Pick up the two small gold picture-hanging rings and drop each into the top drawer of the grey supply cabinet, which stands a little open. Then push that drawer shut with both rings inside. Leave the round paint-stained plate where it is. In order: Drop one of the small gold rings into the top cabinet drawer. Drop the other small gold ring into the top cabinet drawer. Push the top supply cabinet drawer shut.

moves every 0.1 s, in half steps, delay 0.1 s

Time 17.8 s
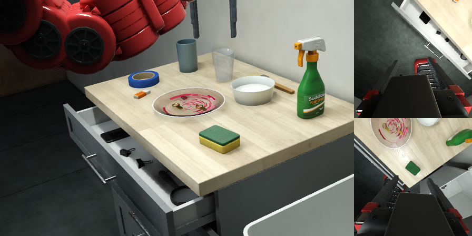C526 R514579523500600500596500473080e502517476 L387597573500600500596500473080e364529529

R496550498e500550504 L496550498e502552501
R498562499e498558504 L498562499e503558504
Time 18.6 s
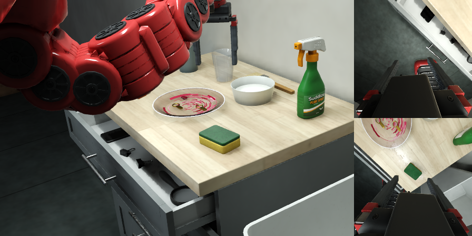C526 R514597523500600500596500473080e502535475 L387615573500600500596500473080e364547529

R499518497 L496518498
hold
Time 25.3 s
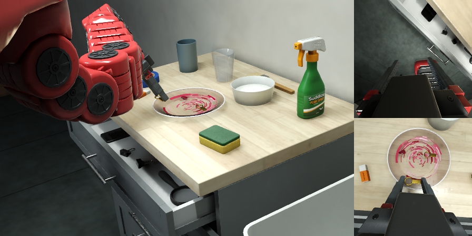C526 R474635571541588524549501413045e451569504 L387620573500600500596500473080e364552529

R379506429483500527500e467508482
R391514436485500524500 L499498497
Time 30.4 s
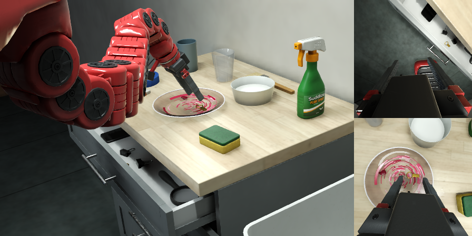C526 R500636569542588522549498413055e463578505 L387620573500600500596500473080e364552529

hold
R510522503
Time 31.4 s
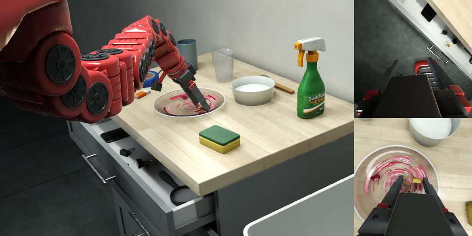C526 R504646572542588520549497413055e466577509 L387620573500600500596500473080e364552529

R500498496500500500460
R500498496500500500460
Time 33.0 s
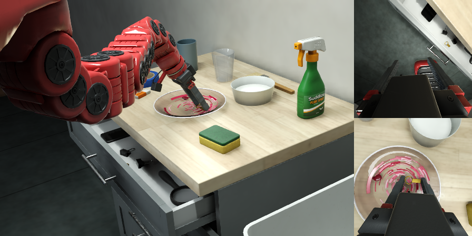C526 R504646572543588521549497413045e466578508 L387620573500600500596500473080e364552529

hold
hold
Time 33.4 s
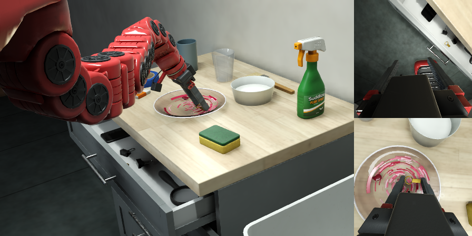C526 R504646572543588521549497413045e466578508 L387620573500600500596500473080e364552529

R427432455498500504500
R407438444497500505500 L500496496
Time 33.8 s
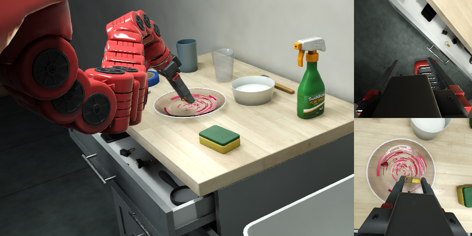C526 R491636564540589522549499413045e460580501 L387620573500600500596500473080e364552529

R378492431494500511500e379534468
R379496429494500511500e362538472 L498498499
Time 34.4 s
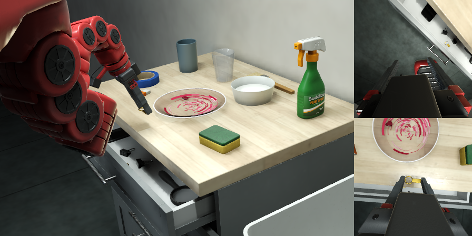C526 R460635547531593519549501413045e427587491 L387620573500600500596500473080e364552529

R431550460495500502500 L502498496
R454572472496500503500
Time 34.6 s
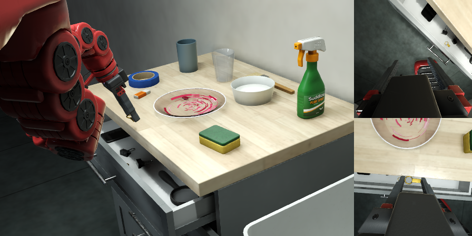C526 R452638542530594517549500413045e418591488 L387620573500600500596500473080e365552529

R481600485
R498618495
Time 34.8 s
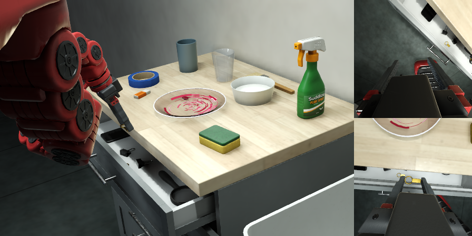C526 R449645540530594516549499413045e414594485 L387620573500600500596500473080e365552529

R508626502
R510626503501498503500e533564486 Le501500503
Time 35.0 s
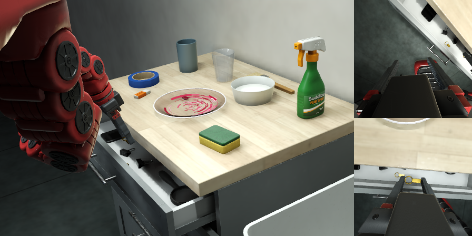C526 R449656540530594515549498413045e415600484 L387620573500600500596500473080e364552529

R511612504e535554490 Le501500503
R508592502503498504500
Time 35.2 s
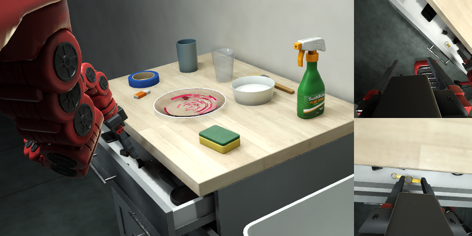C526 R450667540530594514549498413045e417607483 L387620573500600500596500473080e364552529

R504558500
hold
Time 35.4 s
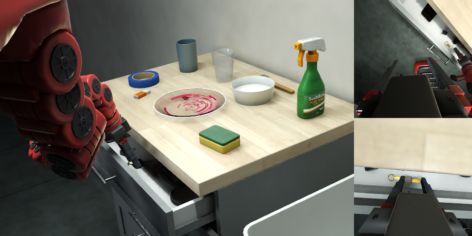C526 R450675541529595514549498413045e420611482 L387620573500600500596500473080e364552529

hold
R501498498
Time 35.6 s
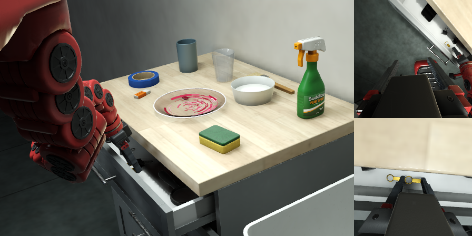C526 R450677541528595515549499413045e421613481 L387620573500600500596500473080e364552529

hold
hold
hold
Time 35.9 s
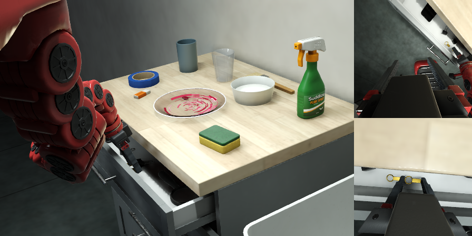C526 R450677541528595515549499413045e421613481 L387620573500600500596500473080e365552529

R502496501
hold
R502496501
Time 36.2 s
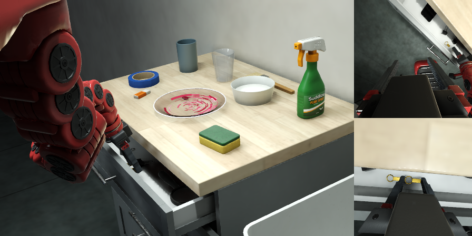C526 R451677541528595515549499413045e421613481 L387620573500600500596500473080e365552529

hold
hold
R501498498500500500510
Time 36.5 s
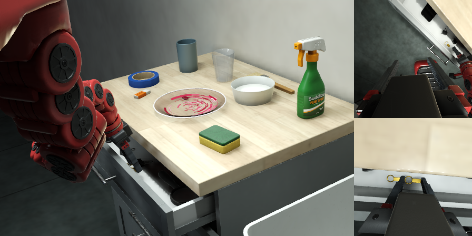C526 R451677541528595515549499413045e421613482 L387620573500600500596500473080e365552529

hold
hold
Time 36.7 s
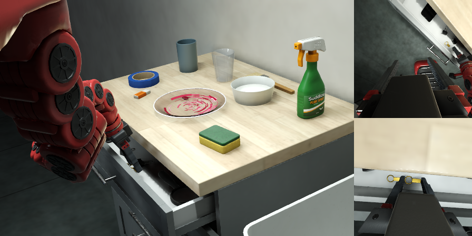C526 R451677541528595515549499413049e421613482 L387620573500600500596500473080e365552529

hold
hold
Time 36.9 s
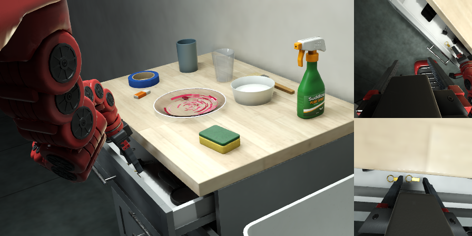C526 R451677541528595515549499413055e422613482 L387620573500600500596500473080e365552529

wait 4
R500498496
hold
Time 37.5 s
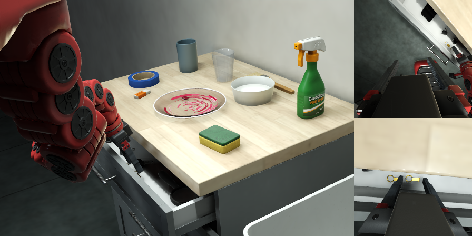C526 R451677541528595515549499413055e422613482 L387620573500600500596500473080e365552529

hold
hold
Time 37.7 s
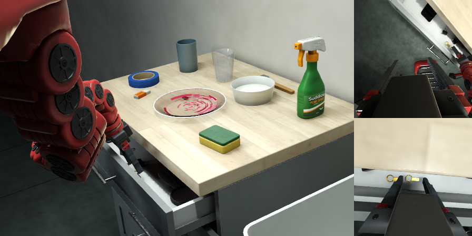C526 R451677541528595515549499413055e421613481 L387620573500600500596500473080e365552529

R494458499499500506500
R488418498497500510500
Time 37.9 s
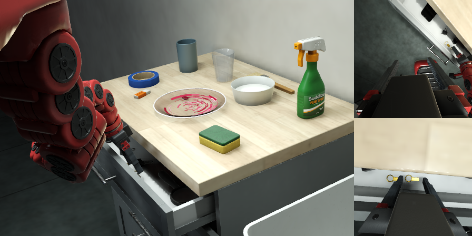C526 R451677541528595515549499413055e421613481 L387620573500600500596500473080e365552529

R481384497495500513500
R475380495492500514500
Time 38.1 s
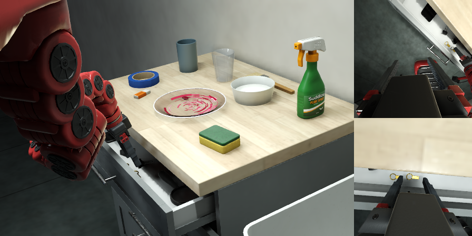C526 R450669541525596515549501413055e421609482 L387620573500600500596500473080e365552529

R469398494492500511500
R461426492492500510500
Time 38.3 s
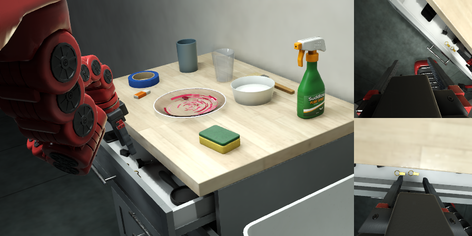C526 R447658541521597513549501413055e420603484 L387620573500600500596500473080e365552529

R436458488493500508500
R413478484494500506500
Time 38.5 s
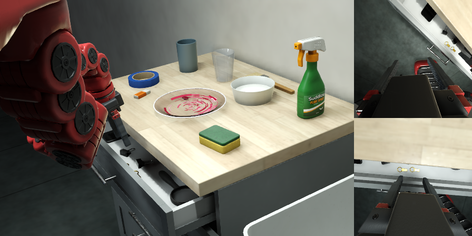C526 R445654540519598512549501413055e420598486 L387620573500600500596500473080e365552529

R387496481494500506500
R376512480493500508500
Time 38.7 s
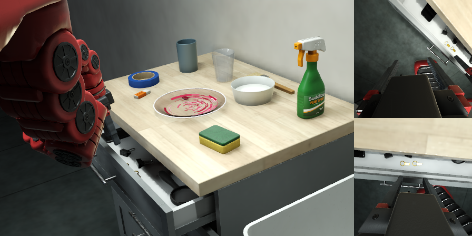C526 R436651539516598510549501413055e416596485 L387620573500600500596500473080e365552529

R386536483495500509500
R408558488
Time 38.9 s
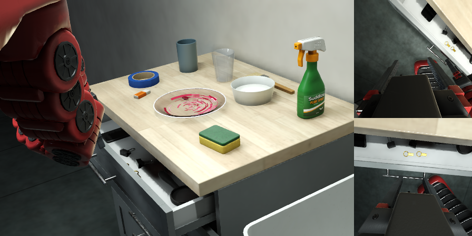C526 R424653537514599508549500413055e411595484 L387620573500600500596500473080e365552529

R437586498
R461608504
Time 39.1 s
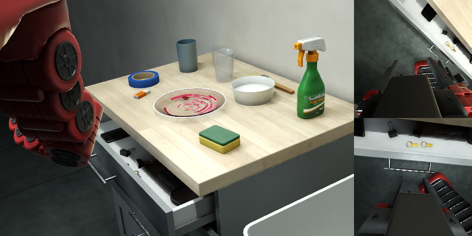C526 R417659536513599507549500413055e409597483 L387620573500600500596500473080e365552529

R481614510
R491604509
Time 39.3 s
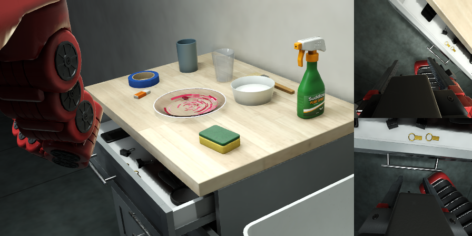C526 R413669537513599506549499413055e409601483 L387620573500600500596500473080e365552529

R499568506
hold
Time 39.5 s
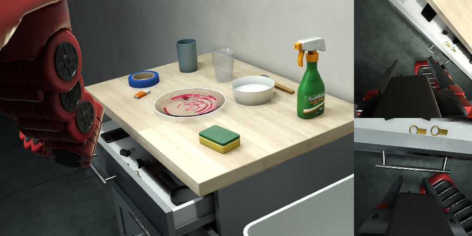C526 R412678538513599506549498413055e411606485 L387620573500600500596500473080e365552529

R502506501503500504500
hold
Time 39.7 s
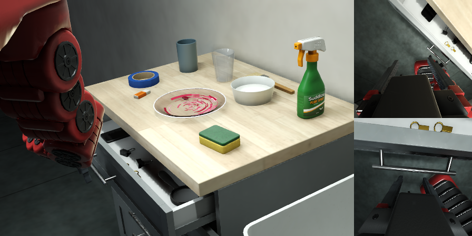C526 R413680538513599507549499413055e412608485 L387620573500600500596500473080e364552529

hold
hold
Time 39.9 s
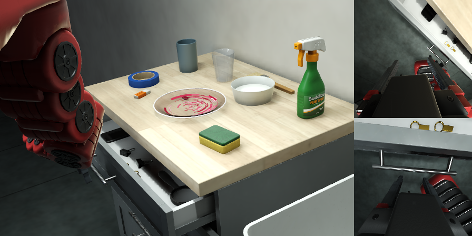C526 R412680538512599507549500413055e413608485 L387620573500600500596500473080e364552529

R518498508502500496500
R539498517505500491500
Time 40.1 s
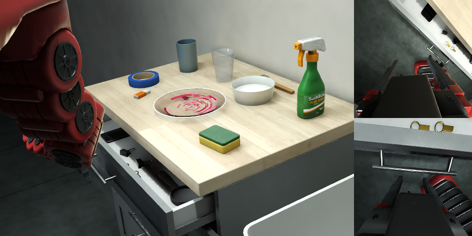C526 R413680538512599507549500413055e413608485 L387620573500600500596500473080e365552529

R558496527507500488500
R566496534509500487500e529500518
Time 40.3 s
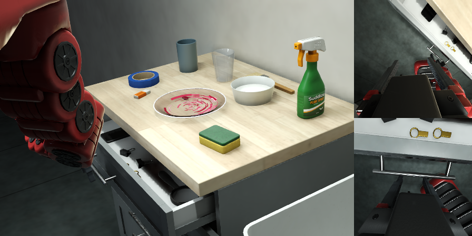C526 R415680540514599508549500413055e414609485 L387620573500600500596500473080e365552529

R578496541511500483500e536498522
R585496544512500482500e538498523
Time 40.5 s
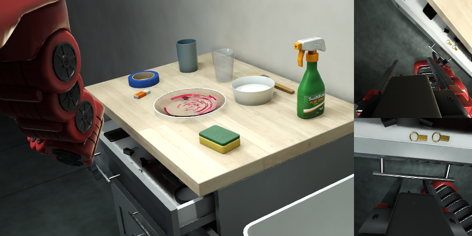C526 R421680543518598510549500413055e415609486 L387620573500600500596500473080e364552529

R584496542510500482500e534502521 L503498499
R581496540510500482500e532504525
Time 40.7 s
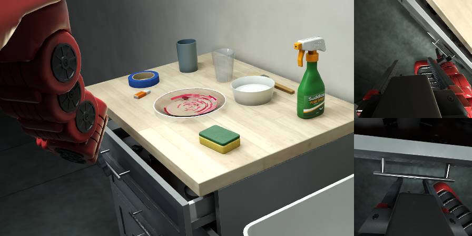C526 R428680547524596514549500413055e418609488 L387620573500600500596500473080e365552529

R574496536509500484500e532502520
R566496534509500484500
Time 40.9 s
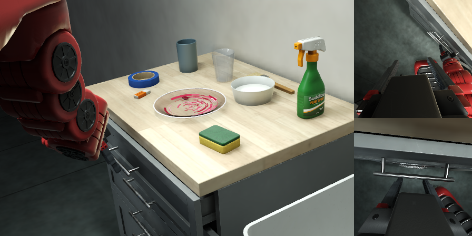C526 R434680551528595516549500413055e421609490 L387620574500600500596500473080e365552529

R556496526507500488500
R544496520505500491500
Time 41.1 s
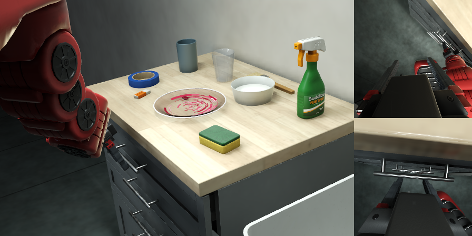C526 R440680554533593518549500413055e423609492 L387620573500600500596500473080e364552529

R526496510505498496500
hold
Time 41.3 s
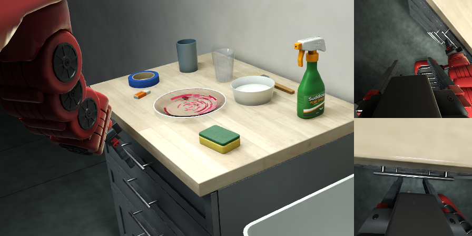C526 R443680556535592519549500413055e425609493 L387620574500600500596500473080e364552529

R508496502
R508496502501500498500
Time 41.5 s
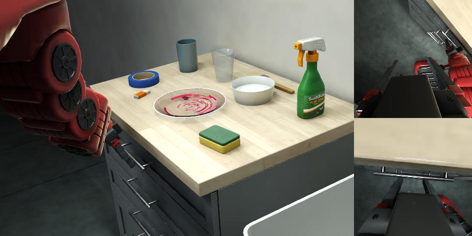C526 R443680556535592520550500413055e425610493 L387620573500600500596500473080e364552529

L504498497
hold
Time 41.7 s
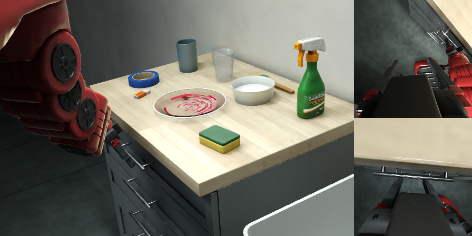C526 R443680556535592520549500413055e425610493 L387620573500600500596500473080e364552529

R504496500500500500525
R485490490499500502500
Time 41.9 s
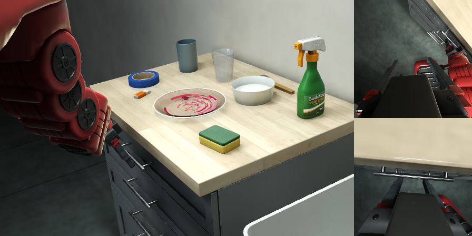C526 R443680556535592520549500413055e425609493 L387620573500600500596500473080e365552529

R463482475497500505500
R438474464495498509500
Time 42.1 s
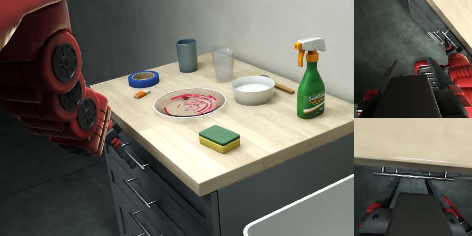C526 R443680555534592520549500413077e425609493 L387620574500600500596500473080e365552529

R428474456495498509500
R426474457495500509500
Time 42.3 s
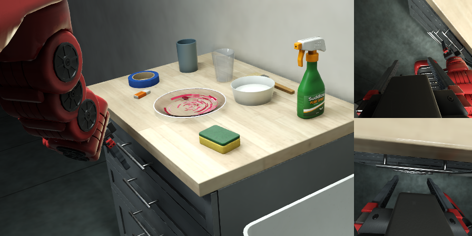C526 R437678552531593518550500413080e421609490 L387620573500600500596500473080e365552529

R433478461495500509500
R454486472
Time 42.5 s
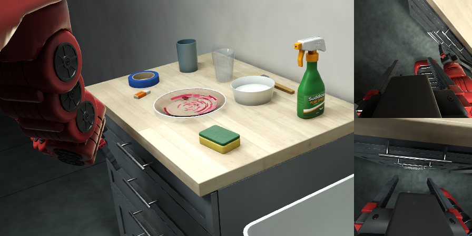C526 R431675548529594518550501413080e417609487 L387620573500600500596500473080e364552529

R479492484496500503500
R494496494
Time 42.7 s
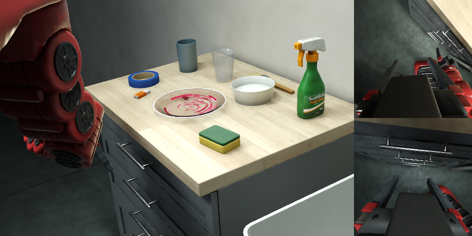C526 R427674546527595517550501413080e413608485 L387620573500600500596500473080e364552529

hold
hold
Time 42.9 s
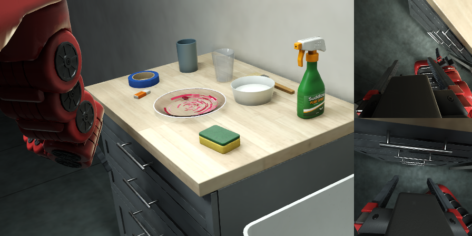C526 R426674546527595516550500413080e413608485 L387620573500600500596500473080e364552529

hold
hold
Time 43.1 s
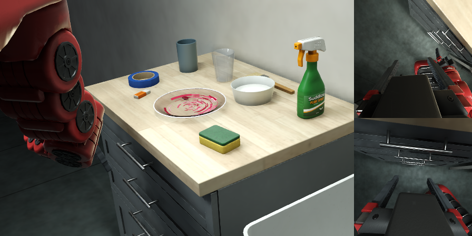C526 R426674546527595516550500413080e413608485 L387620573500600500596500473080e364552529

hold
hold
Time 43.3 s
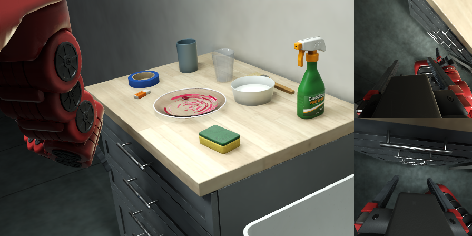C526 R426674546527595516550500413080e413608485 L387620573500600500596500473080e364552529

hold
hold
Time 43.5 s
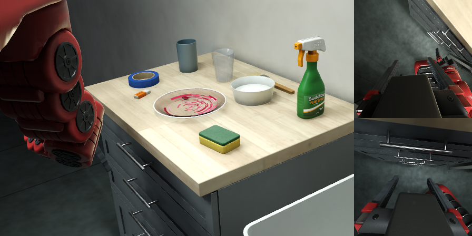C526 R426674546527595516550500413080e413608485 L387620573500600500596500473080e364552529

hold
hold
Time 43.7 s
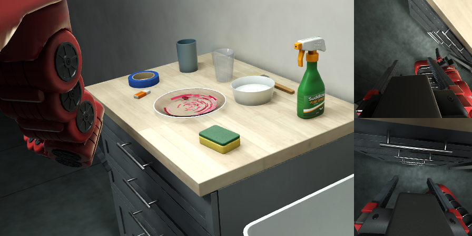C526 R426674546527595516550500413080e413608485 L387620573500600500596500473080e364552529

done
